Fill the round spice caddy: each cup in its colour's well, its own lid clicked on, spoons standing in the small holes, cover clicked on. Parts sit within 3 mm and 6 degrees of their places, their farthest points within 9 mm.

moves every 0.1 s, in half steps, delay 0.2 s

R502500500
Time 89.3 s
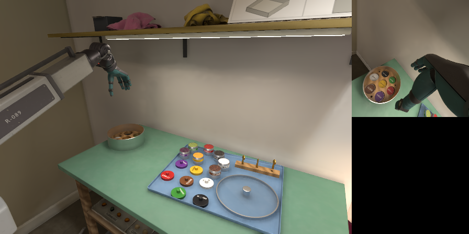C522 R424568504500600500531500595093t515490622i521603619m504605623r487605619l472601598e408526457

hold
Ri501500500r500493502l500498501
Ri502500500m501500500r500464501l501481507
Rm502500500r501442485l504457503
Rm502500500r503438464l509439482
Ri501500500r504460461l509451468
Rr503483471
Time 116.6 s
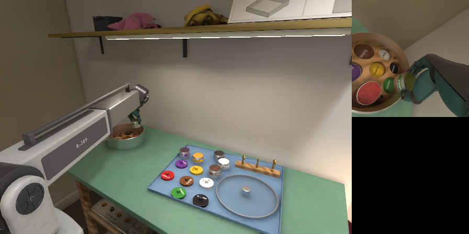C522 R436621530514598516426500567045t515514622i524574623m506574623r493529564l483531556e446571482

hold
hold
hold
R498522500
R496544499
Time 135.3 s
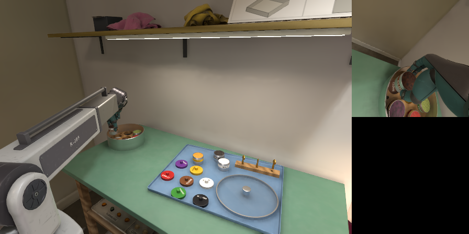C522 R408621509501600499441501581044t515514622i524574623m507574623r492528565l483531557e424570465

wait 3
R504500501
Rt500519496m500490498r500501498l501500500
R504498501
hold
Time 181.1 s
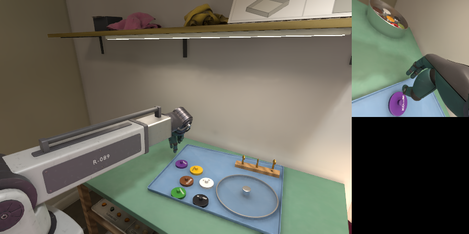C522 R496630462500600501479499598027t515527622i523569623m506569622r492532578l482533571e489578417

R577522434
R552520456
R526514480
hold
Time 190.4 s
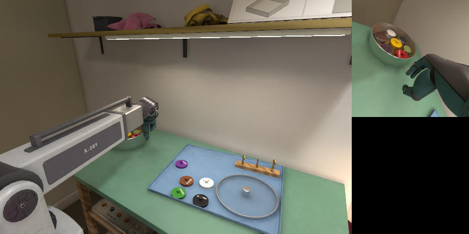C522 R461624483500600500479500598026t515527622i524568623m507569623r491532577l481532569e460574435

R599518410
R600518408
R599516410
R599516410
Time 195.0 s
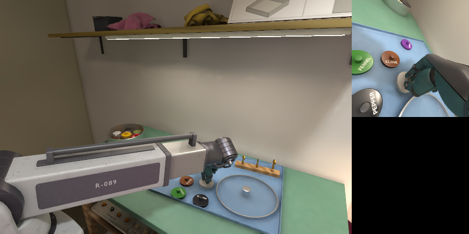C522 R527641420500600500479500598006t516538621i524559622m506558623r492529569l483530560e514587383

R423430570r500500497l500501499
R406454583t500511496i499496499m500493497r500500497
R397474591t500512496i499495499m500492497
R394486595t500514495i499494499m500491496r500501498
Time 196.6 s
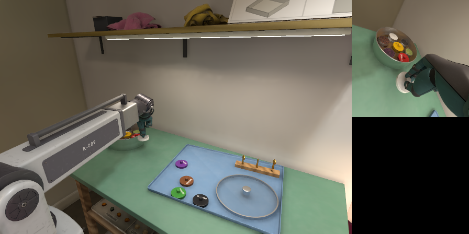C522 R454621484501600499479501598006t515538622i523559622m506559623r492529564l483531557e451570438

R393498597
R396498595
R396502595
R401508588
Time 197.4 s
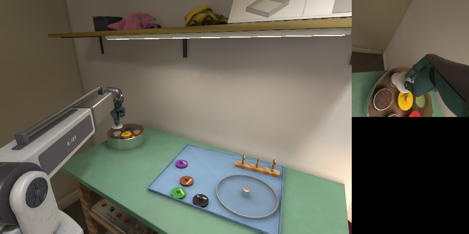C522 R409621524501600499479501598005t515538622i523558622m507558623r492529564l483531557e417571473

hold
hold
hold
hold
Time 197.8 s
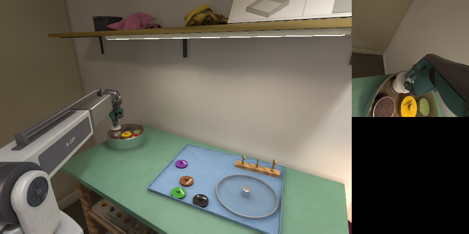C522 R407624526500600499479501598006t515538622i523558622m506558623r492529564l483531557e415573475

R504498499t500508497i499499500
hold
R504498499
Rt500509497i500498500
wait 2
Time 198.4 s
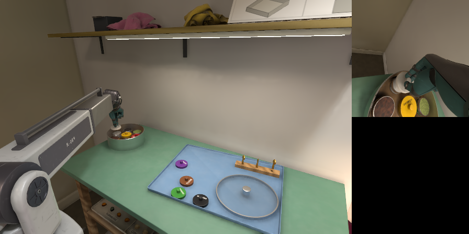C522 R407624526500600500479500598006t515537622i523559622m506558623r492529564l483531557e415573475

R502520500
R502538502
R504540503
R504530501
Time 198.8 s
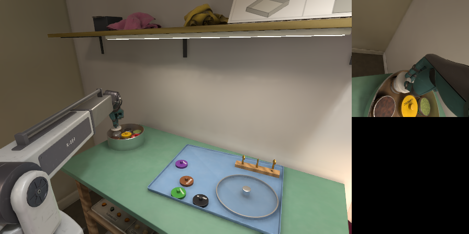C522 R407627526500600500479501598006t515538622i524559622m506559623r492529564l483531557e415574475

R502522500
R502518500
R502518500
R502518500
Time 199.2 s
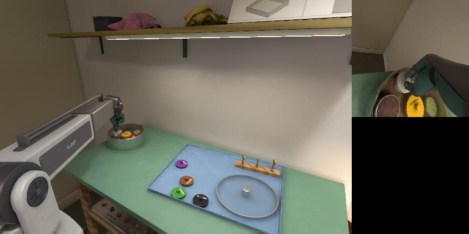C522 R407633526500600500479500598006t515538622i524559622m506559623r492529564l483531557e415580475

R502520500
R502524500t500511496i499497499m500492496
Rt502514495i499495499m500492497
hold
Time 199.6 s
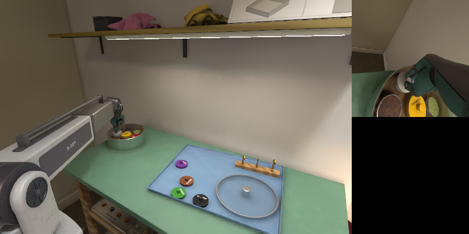C522 R407634526500600500479500598006t515538621i524559622m506558623r492529564l483531557e415582476

Rt501514495
hold
Rt501511496i499496499m499494498
R502516500t500504499i500499500m500498499r500500499
R502508500t500499500i500501500m500501500r501500500
R502504500r499500500
R502502500t500499500i500501500m500501500r499500500
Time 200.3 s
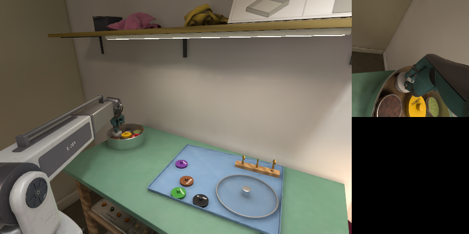C522 R407634526500600500479500598005t515538621i524559622m506558623r492529564l483531557e415582476

R502500500t500499500i500501500m500502500
R502494500t500497500i500503501m500504500
R505474497t500492500i500508500m500508500r500500503l500500504
R514452488t500490500i500508500m500508500r500501507
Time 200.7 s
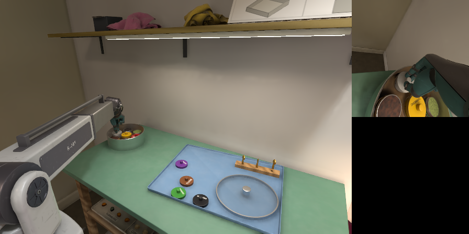C522 R407634526500600500479500598009t516536621i524560622m506560623r492529565l483531557e415582476

R539444462t500493500i500506500r500501505l500500509
R566448435m500502500l500499507
R586468414i500500499r499501503l500500506
R594488407r499501503l500501504
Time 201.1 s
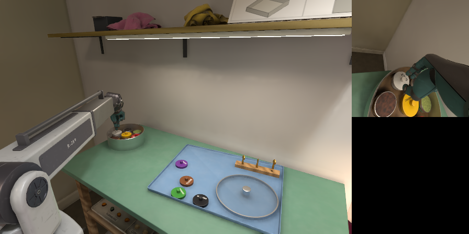C522 R410626523500600500479500598026t516527621i524568624m506568623r492529570l483531561e418575472

R596506405t500500501r499501503
R598514404r500501503l501501502
R598516406r500501503l501501502
R596516407l500501502
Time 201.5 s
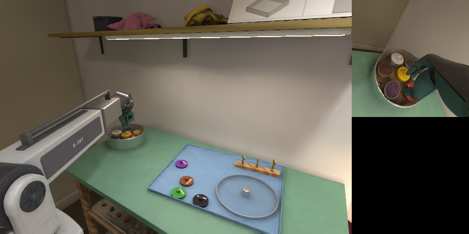C522 R426622507500600500479500598027t515527621i524568623m506569623r491531574l482531567e433572454

R596516405r500500502l500501502
R596516403
R596516405
R596516405
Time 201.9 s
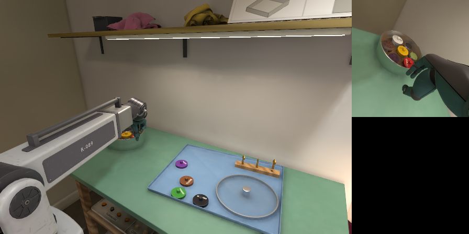C522 R445625487500600500479499598026t515527622i524568623m506569623r491532577l482532569e449574435

R596516405
R596516405
R596518407
R596518405
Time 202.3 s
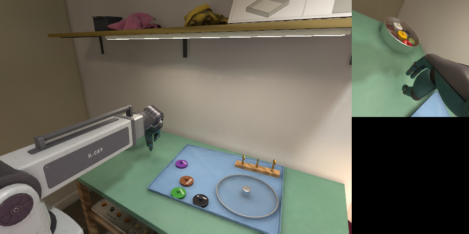C522 R467628464500600501479499598026t515527622i524568623m506569623r491531578l482532570e464577417

R598516406
R596516405
R593518409
R588518414
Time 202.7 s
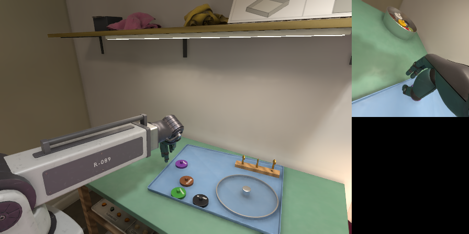C522 R486631445500600501479499598026t515527622i524568623m506569623r491531578l482532570e479579401

R571518433
R548518456
R524512480
hold
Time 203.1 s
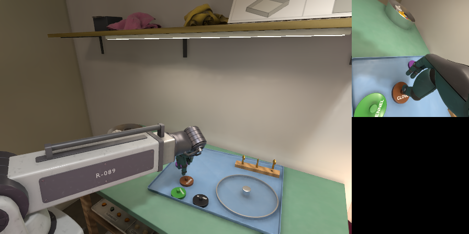C522 R503635427499600501479499598026t515527622i524568623m506569623r491531578l482532570e493582387

hold
R502500502
hold
hold
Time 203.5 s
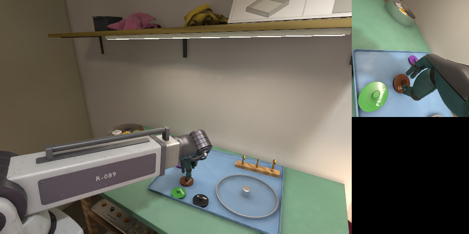C522 R506636424500600500479500598026t515527622i524568623m506569623r491531578l482532570e495583385

R499502504
hold
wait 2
R500516502t500504499i500499500m500497500
R499532504t500506499i500498500m500496500
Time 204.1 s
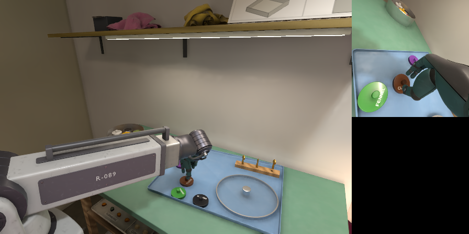C522 R506636424500600500479500598026t515527622i524568623m506569623r491531578l482532570e495583385

R501532504t500505500m500496500
R502522502t500504500i500498500m500496500
R502512500t499503500i500497500m500496500
R500506500t499504500m500496500
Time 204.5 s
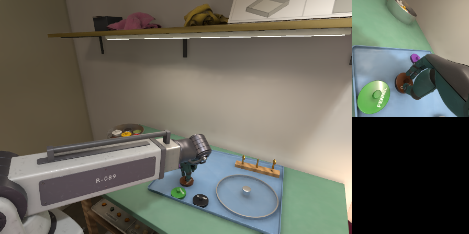C522 R506641425500600500479500598019t516532622i524567623m506565623r491531578l482532570e495587385

Ri500497500m500495500
Rt500503500i500497500m500495500
Rt500503500i500497500m500501500
Rt500503500i500497500
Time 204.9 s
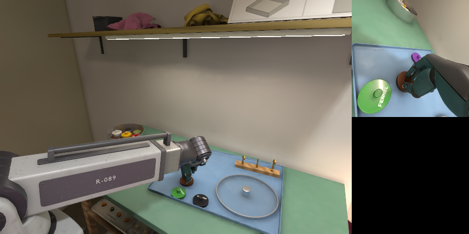C522 R506642424500600500479500598013t515535622i524564623m506561623r491531578l482532570e495588385

Ri500497500
Rt500501499i499500500m500498499
Rt501506498i499498500m500495499r500499498l501500499
Rt501512495i499495499m500492497r500499496l501499496
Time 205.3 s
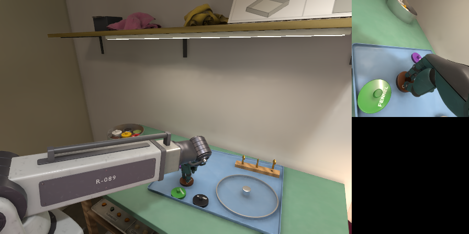C522 R506642424500600500479500598010t515536622i524560622m506562623r491531578l482532570e495588385

R500498502t502514494i499493498m499492497l502499496
Rr500499496l502499496
Rt501513495m499492497r500499496l502500496
Ri499493498m500492497r500499496l501499496
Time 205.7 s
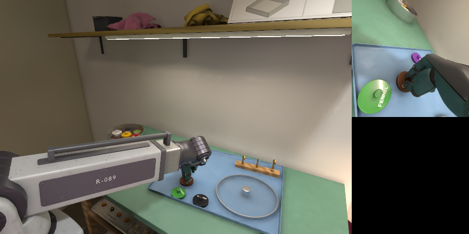C522 R506642424500600500479500598006t516539621i523559622m506560623r492530575l483531566e495588385

Rr500499496l501499496
R502498502r500499496l500499496
R499480504
R492458509r500499496l500500498
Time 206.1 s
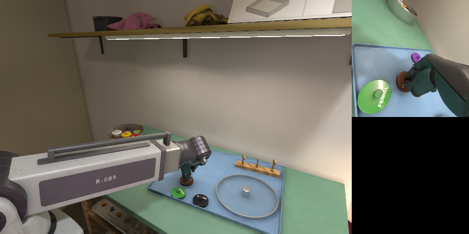C522 R506642424500600500479500598005t516539621i524559622m506559623r492529571l484530561e495588385

R468440529500498500500r500499496l500501498
R442432553500496500500
R416444574500492500500r500500496
R404462585500488500500
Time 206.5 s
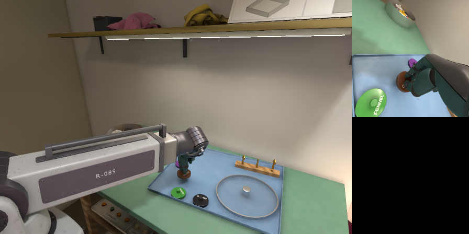C522 R502632428500600500478500598005t516539621i524559622m506559623r492528567l483531558e493581387

R397478589500486500500
R397486591502486502500
R395492591502486502500
R397492591502486502500
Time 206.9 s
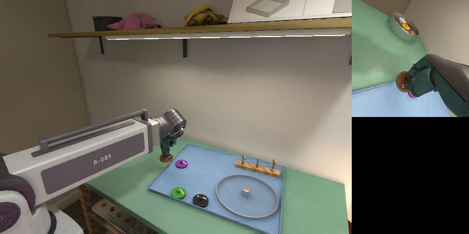C522 R485625443501600499471501596005t515539621i524559622m506559623r492528565l483531557e479574401

R394492593502486502500
R396492593502486502500
R397494591502484500500
R397494591502484500500
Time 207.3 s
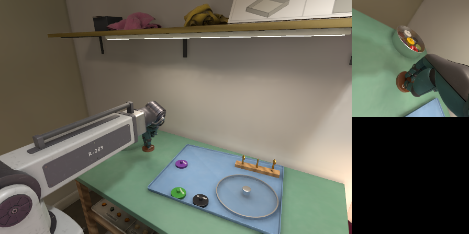C522 R460623464500600499461501592005t516539621i524559622m506559623r492528565l483531557e464572417

R395492591502486502500t500512495r500501498
R396492593502486502500
R396494593502486502500
R397494591502486502500
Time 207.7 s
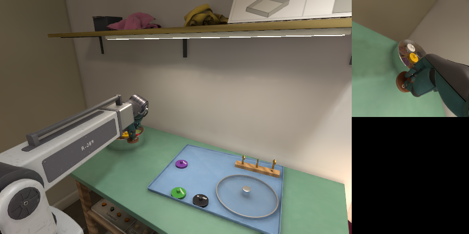C522 R439621483501600499451501587005t515539621i524559622m506559623r492528565l483531557e449571435

R399498590502486502500
R406506585502488500500
R430518565
R457524539502498502500
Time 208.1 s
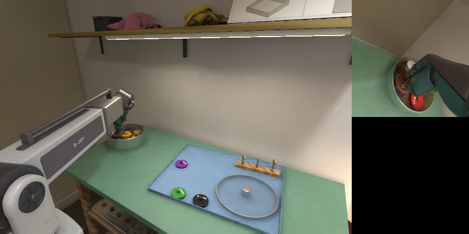C522 R417620501500600499443501582005t515539621i524559622m506559623r492529564l483531557e433570454

R482518519
R497508508
hold
hold
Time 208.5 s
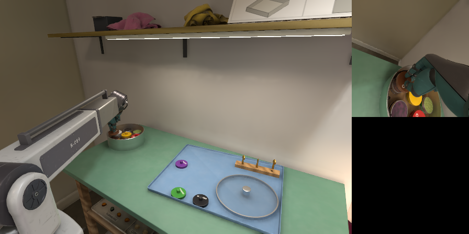C522 R409624509500600500441500581005t515539621i524559622m506559623r492529564l483531557e425573464

hold
hold
hold
R504498499
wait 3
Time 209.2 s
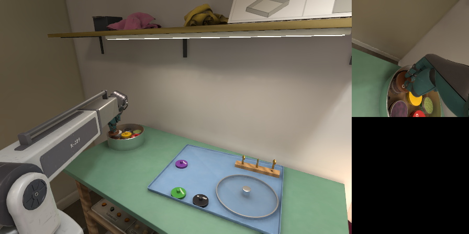C522 R409624509500600500441500581005t515539621i524559622m506559623r492529564l483531557e425573464

R502520498
R502540498
R502542498
R502530500
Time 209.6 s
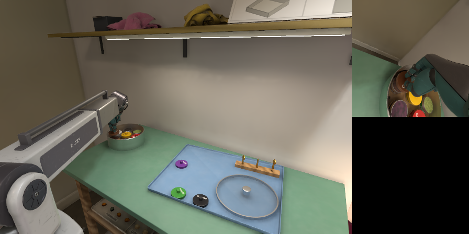C522 R409625508500600500441500581005t515539621i524559622m506559623r492529564l483531557e425574464

R502522500t499512495m500492496
R502520500
R502518500
R502516500
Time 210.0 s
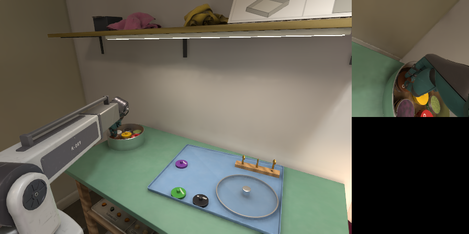C522 R409632508500600500441500581005t515539621i524559622m506559623r492529564l483531557e426580464

R502520500
R502524500
R502524500t502513496i499495499m499493498
hold
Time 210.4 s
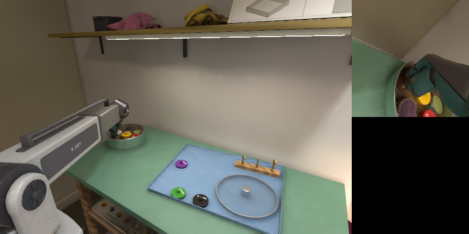C522 R409634508500600501441499581005t515539621i524559622m506559622r492529564l483531557e426582464

hold
hold
R502516502498500500500t502509497i499496499m500494498
R502510502t501503499i500499500m500498500r500500499
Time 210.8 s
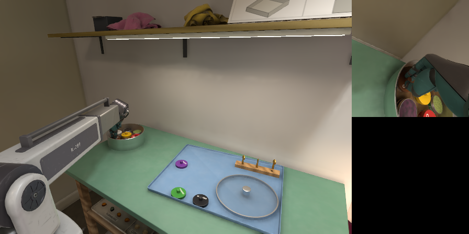C522 R409634508500600501441499581005t514539621i524559622m506560622r492529564l483531557e426582464

R502506500t500499500i500501500m500501500r500500501
R502502500r499500500
R504500501t500499500i500501500m500502500r500500499
R504496501t500499500i500501500m500502500r500500499
